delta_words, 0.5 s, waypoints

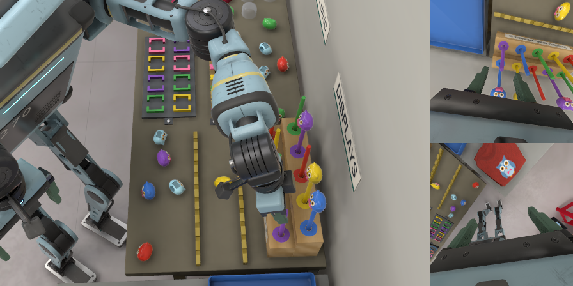R -301 809 341, 0 100 0, -56 0 -83, 110. L 140 979 457, 32 95 1, 1 -1 100, 55. Camera 1206, 0 85 53, 100 0 0

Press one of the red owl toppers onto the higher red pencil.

R right 0 tipaway 0 L left 166 down 96 near 12 tipaway 2 cw 11 tipleft 11
